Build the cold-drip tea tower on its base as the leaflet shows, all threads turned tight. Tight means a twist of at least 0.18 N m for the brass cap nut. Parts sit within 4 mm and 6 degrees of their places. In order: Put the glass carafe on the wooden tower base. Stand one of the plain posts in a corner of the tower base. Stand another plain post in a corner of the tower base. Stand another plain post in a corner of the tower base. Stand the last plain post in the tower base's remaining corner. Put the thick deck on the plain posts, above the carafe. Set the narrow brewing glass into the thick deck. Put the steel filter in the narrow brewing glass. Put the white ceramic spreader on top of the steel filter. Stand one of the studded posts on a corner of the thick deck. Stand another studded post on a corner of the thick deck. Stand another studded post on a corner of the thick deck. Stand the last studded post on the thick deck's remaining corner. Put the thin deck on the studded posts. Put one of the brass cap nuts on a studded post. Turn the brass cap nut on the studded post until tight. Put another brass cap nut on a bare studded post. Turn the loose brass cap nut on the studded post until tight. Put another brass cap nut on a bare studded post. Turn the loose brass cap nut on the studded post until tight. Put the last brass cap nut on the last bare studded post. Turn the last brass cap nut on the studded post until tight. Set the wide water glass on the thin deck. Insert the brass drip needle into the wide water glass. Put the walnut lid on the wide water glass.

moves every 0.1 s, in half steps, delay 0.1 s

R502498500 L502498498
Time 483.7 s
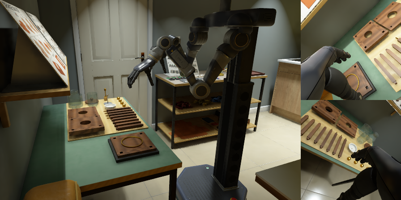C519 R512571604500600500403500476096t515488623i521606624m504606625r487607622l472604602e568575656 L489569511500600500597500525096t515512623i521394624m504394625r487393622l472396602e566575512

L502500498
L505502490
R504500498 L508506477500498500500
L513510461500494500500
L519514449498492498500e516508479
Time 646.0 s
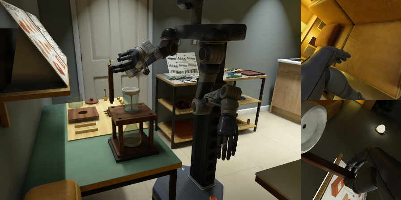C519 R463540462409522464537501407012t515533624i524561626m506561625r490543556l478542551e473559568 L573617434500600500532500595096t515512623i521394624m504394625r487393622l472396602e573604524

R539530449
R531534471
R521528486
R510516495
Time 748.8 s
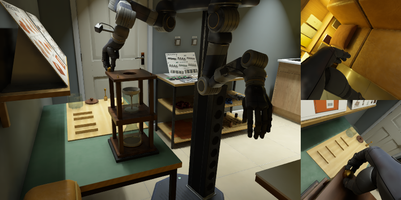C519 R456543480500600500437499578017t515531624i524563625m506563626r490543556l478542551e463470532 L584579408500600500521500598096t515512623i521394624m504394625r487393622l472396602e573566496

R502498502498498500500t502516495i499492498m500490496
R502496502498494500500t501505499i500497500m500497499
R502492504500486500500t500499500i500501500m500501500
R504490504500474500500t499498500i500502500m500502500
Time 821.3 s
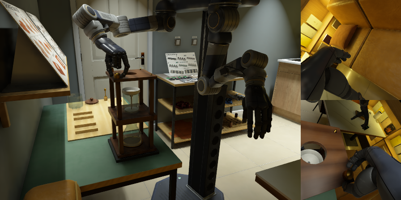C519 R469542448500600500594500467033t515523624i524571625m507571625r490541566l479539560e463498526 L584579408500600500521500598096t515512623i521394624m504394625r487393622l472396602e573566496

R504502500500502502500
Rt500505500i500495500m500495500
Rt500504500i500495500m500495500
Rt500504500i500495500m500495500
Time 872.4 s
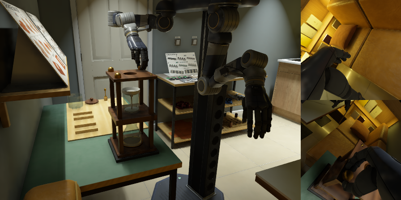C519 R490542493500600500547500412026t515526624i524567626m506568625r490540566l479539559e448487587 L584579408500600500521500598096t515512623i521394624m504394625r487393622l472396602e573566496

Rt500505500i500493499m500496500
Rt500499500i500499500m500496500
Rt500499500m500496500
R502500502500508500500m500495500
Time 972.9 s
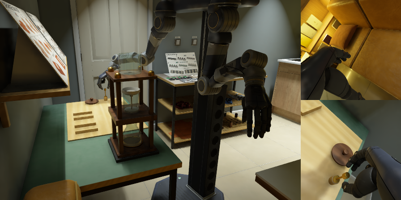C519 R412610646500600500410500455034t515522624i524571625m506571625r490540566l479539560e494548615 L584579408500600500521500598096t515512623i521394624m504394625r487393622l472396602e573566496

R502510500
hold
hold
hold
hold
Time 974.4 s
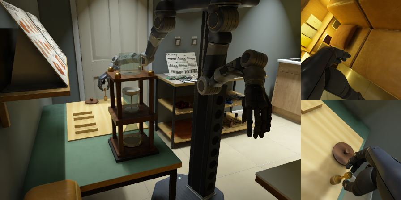C519 R412612646500600500410500456023t515527624i524566625m506565626r490540566l479539560e494548614 L584579408500600500521500598096t515512623i521394624m504394625r487393622l472396602e573566496

Rt500504500i500495500m500495500
Rt500504500i500495500m500495500
Rt500504500i500495500m500495500
Rt500504500i500495500m500494500
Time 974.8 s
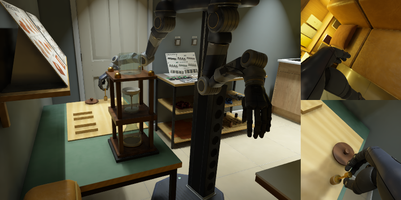C519 R412612646500600500410500456012t515532624i524560625m506559626r490540566l479539560e494548614 L584579408500600500521500598096t515512623i521394624m504394625r487393622l472396602e573566496

Rt500499500i500495500m500494500
Rt500501500i500498500m500498499
Rt501507498i499499499m500498498r500500499
Rt501513497i499498499m500497498r500500497l500500498
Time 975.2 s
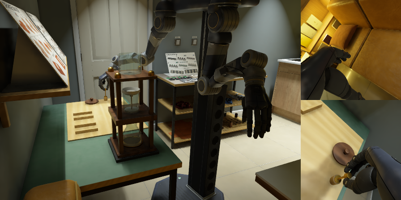C519 R412612646500600500410500456010t515531625i524556626m506556626r490540566l479539560e494548614 L584579408500600500521500598096t515512623i521394624m504394625r487393622l472396602e573566496

Rt501515495i499496498m500495497l501500497
Rt501512496i499494498r500500497
Ri499493498m500493497r500500497l501501497
Rt500509498i499494498m500494498r500500497
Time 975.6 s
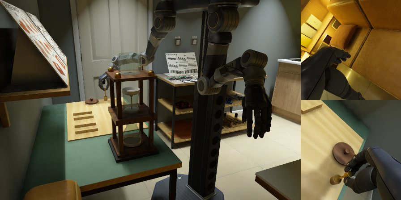C519 R412612646500600500410500456007t515534624i524558626m506556625r490540563l479540557e494548614 L584579408500600500521500598096t515512623i521394624m504394625r487393622l472396602e573566496

Rt500508498i499495498m500495498r500500497l500500498
Rr500501497l500500498
R502490500i499496499l500500498
R502472500m499496498r500501498l500501498
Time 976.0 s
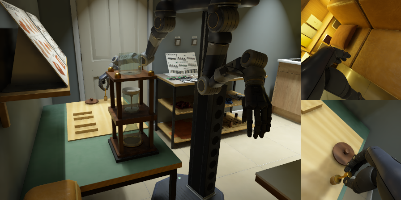C519 R412612646500600500410500456008t515533625i524557625m507556626r490541559l479540554e494548614 L584579408500600500521500598096t515512623i521394624m504394625r487393622l472396602e573566496

R504454498
R507442495
R507432487t501511497m500495498r500501499l500501499e516504505
R512428473498498500500t501512497i499495498
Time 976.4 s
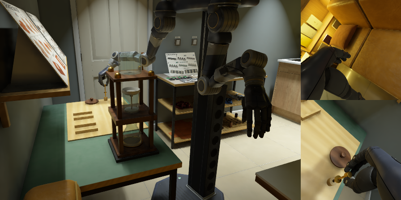C519 R412602645499600500410500456008t515533625i524557626m506556626r490541558l478541552e496549614 L584579408500600500521500598096t515512623i521394624m504394625r487393622l472396602e573566496

R520430454498496500500t501513496i499494497m500494497r500501499
R528436434500494500500r499501499
R533440423500494500500
R535442417498494498500i498494498
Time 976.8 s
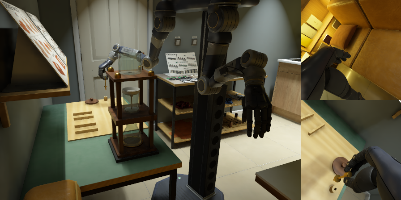C519 R417587633499600500412499453007t515534624i524557625m506556626r490543556l478542551e501553611 L584579408500600500521500598096t515512623i521394624m504394625r487393622l472396602e573566496

R534442417498494498500
R533442419500494500500
R533442419500494500500
R534442417498494498500e509508487
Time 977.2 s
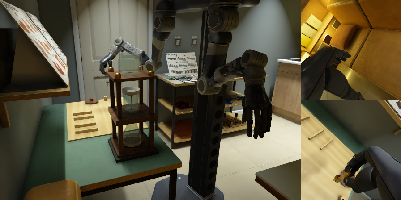C519 R424574615499600501414500449007t515534624i524557625m506556626r489543556l478542551e506558604 L584579408500600500521500598096t515512623i521394624m504394625r487393622l472396602e573566496

R534442417498492498500
R533442419498492500500
R533442419498494500500
R533442419500494500500
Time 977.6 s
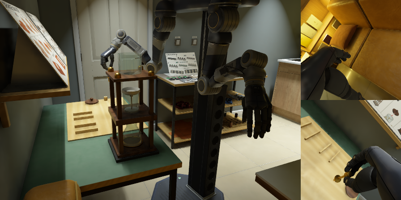C519 R431562597499600500416500445007t515534624i524557625m506556626r489543556l478542551e507560601 L584579408500600500521500598096t515512623i521394624m504394625r487393622l472396602e573566496

R533442419500494500500
R533442419498494500500
R533442419498494498500e468482521
R533442421498494498500e462470543
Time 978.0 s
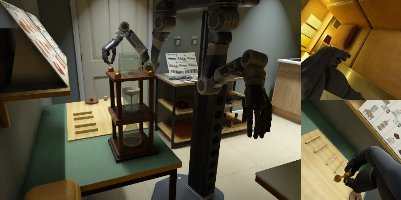C519 R438549579499600500419500442007t515534624i524557625m506556626r489543556l478542551e503560600 L584579408500600500521500598096t515512623i521394624m504394625r487393622l472396602e573566496

R533442421500494500500e455456556
R533442421500492500500e444440561
R533442421498492500500e433426558
R535442419498494500500e421410549
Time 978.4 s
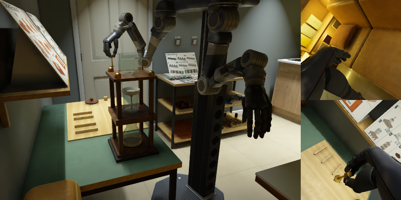C519 R444536561499600501422500437007t515534624i524557625m506556626r489543556l478542551e493550611 L584579408500600500521500598096t515512623i521394624m504394625r487393622l472396602e573566496

R533442419498494500500e414394539
R533440419498494500500e410378522
R533440419498494500500e413366506
R534440417498494500500e421358487
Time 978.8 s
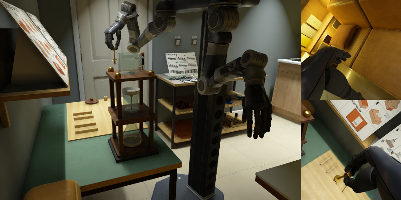C519 R451524543499600501425500434007t515534624i524557625m506556626r489543556l478542551e474527619 L584579408500600500521500598096t515512623i521394624m504394625r487393622l472396602e573566496

R534440417498494498500e431364468
R534440417498494498500e437388440
R534440417498494500500e445412419 Le500502502
R535442417498494500500t500512496e457416416
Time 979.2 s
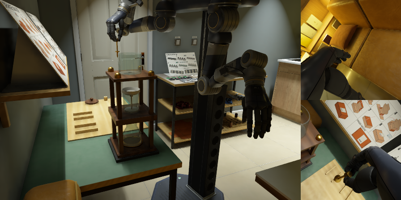C519 R458511525500600501428500430007t515534624i524557625m506556626r489543556l478542551e458497612 L584579408500600500521500598096t515512623i521394624m504394625r487393622l472396602e573566496

R535448417498494500500e469422415
R536454415498494500500e478434406
R538458413498494500500e485444402
R538466409498492500500e495450401
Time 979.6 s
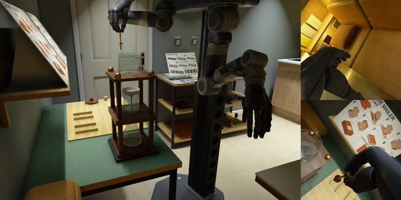C519 R466500505500600500431500427007t515534624i524557625m506556626r489543556l478542551e450480592 L584579408500600500521500598096t515512623i521394624m504394625r487393622l472396602e573566496

R538474407500492502500e501458402
R538482407500494502500e507468402
R538488409498494500500e514474407
R538496415498494500500e518482415
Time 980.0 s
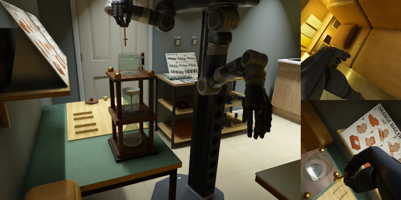C519 R474496484500600501435500424007t515534624i524557625m506556626r489543556l478542551e450470569 L584579408500600500521500598096t515512623i521394624m504394625r487393622l472396602e573566496

R530502428498494500500e516490433
R520512454
R510516479498498502500
R504510496
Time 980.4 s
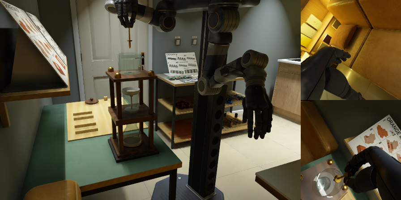C519 R479497470500600501438500422007t515534624i524557625m506556626r489543556l478542551e453467554 L584579407500600500521500598096t515512623i521394624m504394625r487393622l472396602e573566496

hold
hold
hold
hold
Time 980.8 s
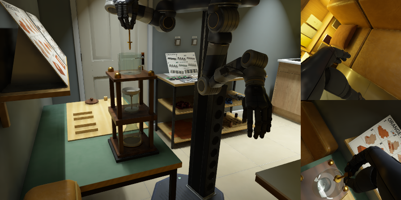C519 R479498470499600500438499421007t515534624i524557625m506556626r489543556l478542551e453468553 L584579408500600500521500598096t515512623i521394624m504394625r487393622l472396602e573566496

hold
R500500504
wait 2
R502498504
hold
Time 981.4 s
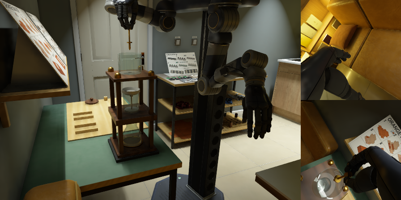C519 R479498470499600500438499421007t515534624i524557625m506556626r489543556l478542551e453468554 L584579408500600500521500598096t515512623i521394624m504394625r487393622l472396602e573566496

hold
R502514504
R502532504
R502548504
R502556504
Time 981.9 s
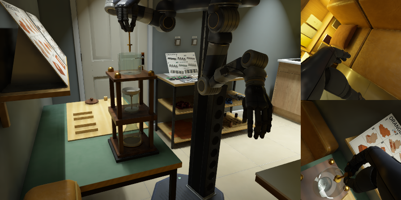C519 R479503470499600500438500421007t515534624i524557625m506556626r489543556l478542551e452472554 L584579408500600500521500598096t515512623i521394624m504394625r487393622l472396602e573566496

R504562504e492526505
R503562506498500502500
R501552506
R502542504
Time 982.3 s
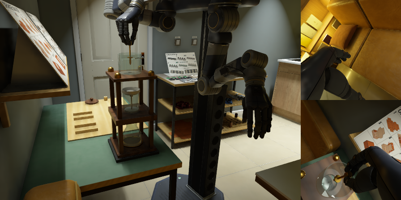C519 R479515471499600500438499421007t515534624i524557625m506556626r489543556l478542551e450476555 L584579408500600500521500598096t515512623i521394624m504394625r487393622l472396602e573566496

R502530502
R502520502
R502516502
R502516502
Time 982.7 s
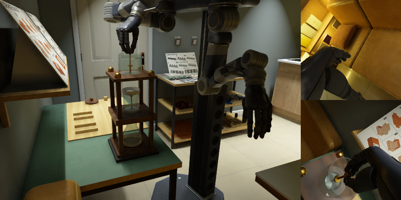C519 R479523471498600499438498421007t515534624i524557625m506556626r489543556l478542551e449481555 L584579408500600500521500598096t515512623i521394624m504394625r487393622l472396602e573566496

R502518504e500506500
R502516504e500502502
R502514502
R502514502
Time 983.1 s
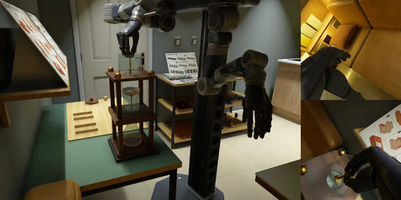C519 R479527471498600499438498421007t515534624i524557625m506556625r489543556l478542551e449482555 L584579408500600500521500598096t515512623i521394624m504394625r487393622l472396602e573566496

R502510502
hold
hold
Rt499510497i500495499m499495498
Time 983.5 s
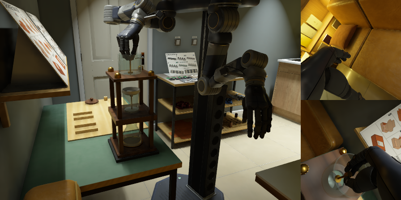C519 R479529471498600499438498421007t515534624i524557625m506556625r489543556l478542551e449483555 L584579408500600500521500598096t515512623i521394624m504394625r487393622l472396602e573566496

Rt500504499i500498499m500498499
Rt500499500i500501500m500501500
Rt500498500i499502500m500502500
Rt500497500i499503500m500503500
